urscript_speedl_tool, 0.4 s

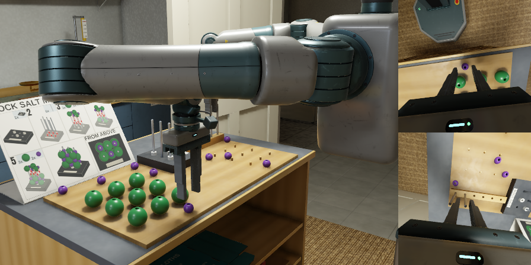R 40 354 1556, 0 100 0, -62 0 -78, 29. L -34 429 966, 0 100 0, -63 0 -78, 44. Base. Camera 502, -1 27 96, 100 2 0

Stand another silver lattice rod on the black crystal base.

speedl(in_tool([0.000, 0.004, 0.000, 0.00, 0.00, 0.00]), a=5) # right
rq_move(198) # right
speedl(in_tool([0.000, 0.000, 0.000, 0.00, 0.00, 0.00]), a=5) # left
rq_move(167) # left
set_base([0.000, 0.000, 0.000])
